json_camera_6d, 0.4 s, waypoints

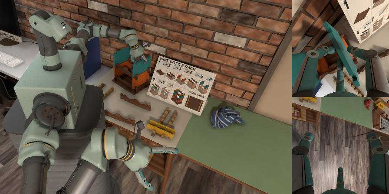R 29 216 715, 55 42 72, 61 40 -69, 142, tips 0 -82 147, 71 41 147, -71 41 147. L -32 -254 1500, 26 49 83, 72 47 -50, 36, tips 0 28 147, 21 -13 146, -21 -13 146. Base. Camera 1020, 6 -76 -64
{"right": {"position": [0.029, 0.216, 0.715], "rotation": [0.575, -0.818, 0.032, 0.606, 0.399, -0.688], "gripper": 0.142, "thumb": [0.000, -0.082, 0.147], "index": [0.071, 0.041, 0.147], "middle": [-0.071, 0.041, 0.147]}, "left": {"position": [-0.032, -0.254, 1.500], "rotation": [0.640, -0.732, 0.233, 0.724, 0.474, -0.501], "gripper": 0.036, "thumb": [0.000, 0.028, 0.147], "index": [0.021, -0.013, 0.146], "middle": [-0.021, -0.013, 0.146]}, "base": [0.000, 0.000, 0.000]}

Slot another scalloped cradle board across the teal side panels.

{"right": {"position": [0.029, 0.216, 0.714], "rotation": [0.574, -0.818, 0.031, 0.605, 0.399, -0.689], "gripper": 0.142, "thumb": [0.000, -0.082, 0.147], "index": [0.071, 0.041, 0.147], "middle": [-0.071, 0.041, 0.147]}, "left": {"position": [-0.030, -0.272, 1.486], "rotation": [0.639, -0.732, 0.234, 0.725, 0.474, -0.499], "gripper": 0.039, "thumb": [0.000, 0.028, 0.147], "index": [0.023, -0.014, 0.146], "middle": [-0.024, -0.015, 0.146]}, "base": [0.000, 0.000, 0.000]}
